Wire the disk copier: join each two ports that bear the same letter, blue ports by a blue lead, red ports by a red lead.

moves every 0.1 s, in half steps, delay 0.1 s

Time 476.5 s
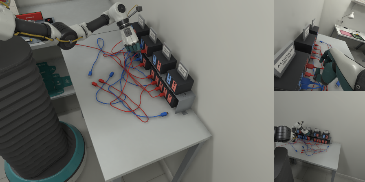C549 R514673472537593507527497404011t519528606i518564608m507543574r490540566l478539559e429636443

R461488451501464498500t499502500
R467510445501450498500
R470524438501438498500
R471524436501434498500
R470526431501432498500
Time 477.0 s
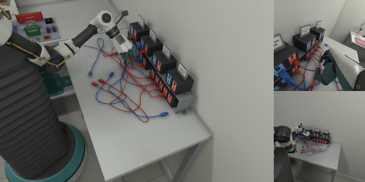C549 R505674459531592522562497422009t518530607i518564608m507543574r490540566l478539559e415656426

R471524434501432498500
R471524434501432498500
R471524434501432498500
R471526434501430498500
R471526436500430500500
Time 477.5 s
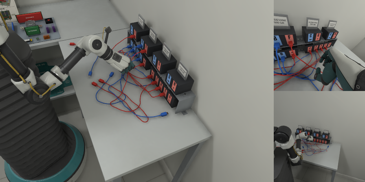C549 R498681443515592536595496470009t518530607i518564608m507543574r490540566l478539559e407666390

R469526448502432501500
R467526460501432503500
R465526478501432503500
R463526496502432501500
R461528517502432501500
